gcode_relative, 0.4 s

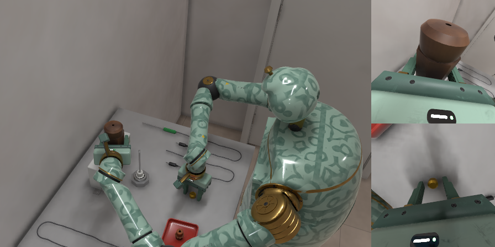R 328 6 16, 0 0 -100, 98 -21 0, 46. L 602 45 239, 35 -90 -27, -93 -36 0, 62. Base. Camera 155 862 1199, 18 -70 -69, -95 -31 6

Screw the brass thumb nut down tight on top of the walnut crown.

T1 G91 G1 X0.1 Y-0.2 Z-0.1 A-0.1 B0.2 C0.0 S0.0
T2 G91 G1 X-50.8 Y-52.8 Z-32.7 A0.0 B0.0 C0.0 S52.3
